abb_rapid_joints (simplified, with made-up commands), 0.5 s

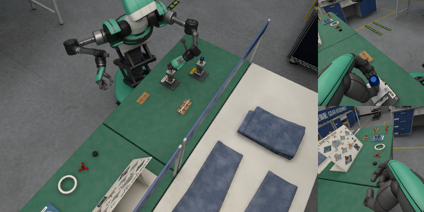R joints 111 99 -71 122 60 -73 111, 529 -456 271, 69 26 -67, 34 -94 -2, 7, tips 17 32 106, 18 63 108, 7 43 74, -10 40 66, -21 39 59. L joints 108 24 -78 63 129 -91 -31, 534 19 191, -44 -3 -90, -8 100 0, 21, tips 15 -27 124, 24 -63 125, 6 -62 124, -10 -43 56, -22 -42 51. Torso joints 152. Base. Camera 1510 -753 1574, -45 31 -84, 55 84 2
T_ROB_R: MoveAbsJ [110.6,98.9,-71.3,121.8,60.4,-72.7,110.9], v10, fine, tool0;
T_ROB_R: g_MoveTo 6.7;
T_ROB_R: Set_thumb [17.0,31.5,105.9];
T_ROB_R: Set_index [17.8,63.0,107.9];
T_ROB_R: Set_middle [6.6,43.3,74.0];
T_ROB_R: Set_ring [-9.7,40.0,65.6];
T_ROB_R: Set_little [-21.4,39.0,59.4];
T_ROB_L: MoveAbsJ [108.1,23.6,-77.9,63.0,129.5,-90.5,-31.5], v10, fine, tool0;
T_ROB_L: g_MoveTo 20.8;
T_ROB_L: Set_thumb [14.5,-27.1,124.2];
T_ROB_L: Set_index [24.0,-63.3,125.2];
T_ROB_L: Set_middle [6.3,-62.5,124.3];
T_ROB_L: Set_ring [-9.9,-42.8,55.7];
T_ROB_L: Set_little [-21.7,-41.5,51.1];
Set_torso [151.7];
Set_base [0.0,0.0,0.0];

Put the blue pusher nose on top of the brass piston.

T_ROB_R: MoveAbsJ [110.4,99.0,-71.6,121.7,60.2,-72.3,111.0], v10, fine, tool0;
T_ROB_R: Set_thumb [17.1,31.4,105.9];
T_ROB_R: Set_index [17.4,63.0,107.6];
T_ROB_R: Set_middle [6.6,43.4,74.2];
T_ROB_R: Set_ring [-9.7,39.7,65.3];
T_ROB_R: Set_little [-21.0,39.3,58.6];
T_ROB_L: MoveAbsJ [116.6,43.7,-87.6,100.3,105.7,-59.0,21.8], v300, fine, tool0;
T_ROB_L: g_MoveTo 29.8;
T_ROB_L: Set_thumb [15.2,-23.6,124.2];
T_ROB_L: Set_index [23.8,-67.5,125.3];
T_ROB_L: Set_middle [6.3,-66.9,124.5];
T_ROB_L: Set_ring [-10.0,-43.0,55.3];
T_ROB_L: Set_little [-21.3,-41.5,51.2];
Set_torso [153.3];
Set_base [0.0,-0.1,0.0];
